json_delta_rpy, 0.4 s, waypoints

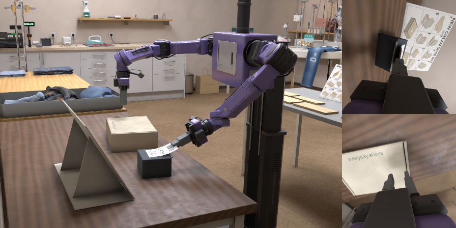R 595 -163 970, 0 0 -100, -10 -99 0, 30. L 508 351 904, 91 5 -41, 41 2 91, 0. Base. Camera 1003 1721 1379, -32 -92 -24, -95 32 2

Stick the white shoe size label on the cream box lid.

{"right": {"position": {"x": -0.4, "y": 0.0, "z": 0.4}}, "left": {"position": {"x": -35.5, "y": -6.2, "z": 78.2}, "rotation": {"roll": 0.1, "pitch": -3.5, "yaw": 0.1}, "grip": 0.01}, "base": {"forward": -0.1, "left": 0.0, "turn_left": 0.0}}
